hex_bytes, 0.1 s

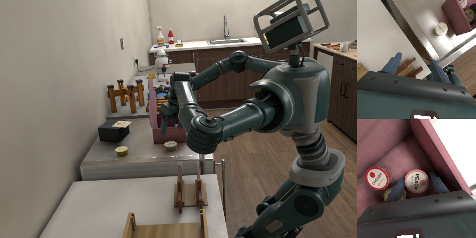R -58 593 1471, -25 96 11, 42 1 91, 65. L -58 448 1094, -22 94 25, 75 0 66, 75. Base. Camera 671, -3 35 94, 100 7 0

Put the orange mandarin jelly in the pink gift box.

8267FE77C80080080068380080080080080080051B800800800
